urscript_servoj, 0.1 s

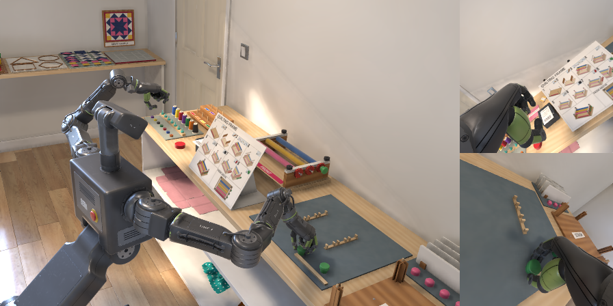R joints 80 64 -78 94 49 -91 84, 530 -444 831, -1 0 -100, 56 -83 0, 26, tips 15 26 124, 24 67 125, 7 67 125, -10 40 60, -21 40 54. L joints 88 79 -37 109 90 -79 16, 440 359 1136, 40 -12 -91, -88 24 -42, 16, tips 17 -26 107, 17 -69 108, 6 -44 74, -10 -40 66, -22 -39 60. Torso joints 278. Base. Camera -571 -1271 1857, 59 67 -44, 77 -64 6
servoj([1.3885, 1.1086, -1.3536, 1.6413, 0.8525, -1.5827, 1.4723]) # right
rq_move(186) # right
set_thumb([0.015, 0.026, 0.124]) # right
set_index([0.024, 0.067, 0.125]) # right
set_middle([0.007, 0.067, 0.125]) # right
set_ring([-0.010, 0.040, 0.060]) # right
set_little([-0.021, 0.040, 0.054]) # right
servoj([1.5357, 1.3776, -0.6454, 1.9014, 1.5757, -1.3761, 0.2849]) # left
rq_move(214) # left
set_thumb([0.017, -0.026, 0.107]) # left
set_index([0.017, -0.069, 0.108]) # left
set_middle([0.006, -0.044, 0.074]) # left
set_ring([-0.010, -0.040, 0.066]) # left
set_little([-0.022, -0.039, 0.060]) # left
set_torso([0.278])
set_base([0.000, 0.000, 0.0000])

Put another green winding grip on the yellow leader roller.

servoj([1.3982, 1.1094, -1.3474, 1.6437, 0.8579, -1.5952, 1.4646]) # right
rq_move(225) # right
set_thumb([0.017, 0.044, 0.119]) # right
set_index([0.023, 0.057, 0.123]) # right
set_middle([0.006, 0.058, 0.122]) # right
set_ring([-0.009, 0.041, 0.057]) # right
set_little([-0.020, 0.040, 0.053]) # right
rq_move(213) # left
set_little([-0.021, -0.039, 0.059]) # left
set_base([0.000, 0.000, 0.0002])
